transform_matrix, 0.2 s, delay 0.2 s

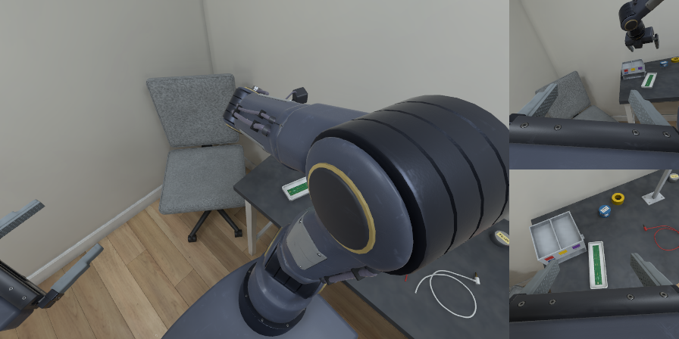R 241 -418 1043, -21 -68 -71, -95 30 0, 110. L 336 81 1121, 33 -94 -8, -88 -28 -37, 110. Camera 26 -50 1460, 45 -41 -79, -68 -74 0
right matrix: -0.208 -0.955 -0.212 0.241 -0.675 0.297 -0.676 -0.418 0.708 0.002 -0.706 1.043; gripper: 0.110
left matrix: -0.328 -0.884 0.333 0.336 -0.192 -0.283 -0.940 0.081 0.925 -0.372 -0.077 1.121; gripper: 0.110

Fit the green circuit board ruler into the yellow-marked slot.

right matrix: -0.208 -0.955 -0.213 0.241 -0.675 0.297 -0.675 -0.418 0.708 0.003 -0.706 0.999
left matrix: -0.327 -0.884 0.333 0.335 -0.192 -0.283 -0.940 0.081 0.925 -0.371 -0.077 1.078
